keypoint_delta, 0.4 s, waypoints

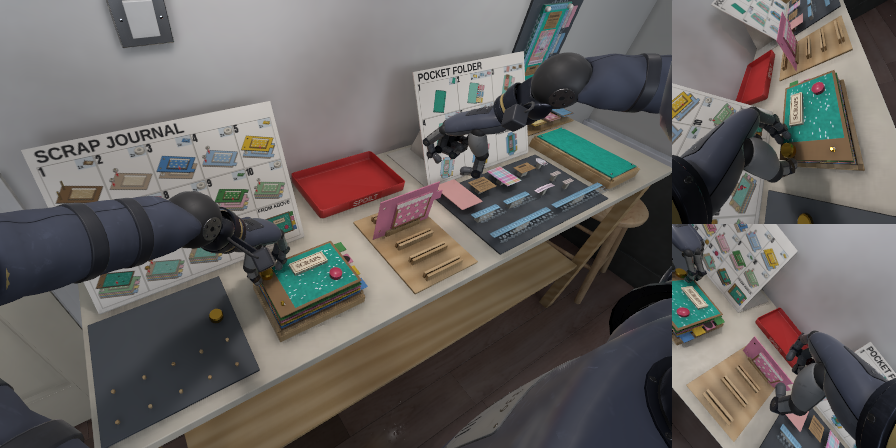R 234 380 555, 0 100 0, -77 -1 64, 23, tips 16 20 107, 17 74 107, 6 44 74, -10 40 66, -22 39 59. L -97 518 412, -1 100 0, -55 -1 -84, 31, tips 15 -24 125, 24 -70 125, 6 -70 125, -10 -40 66, -21 -39 60. Base. Camera 598, 4 69 72, 100 -6 0

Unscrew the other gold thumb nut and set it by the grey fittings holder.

R500500500496500503503500497t500500500i500500500m500500500r500500500l500500500 L500500499480500516520500487t500500500i500500500m500500500r500500500l500500499 B500500500
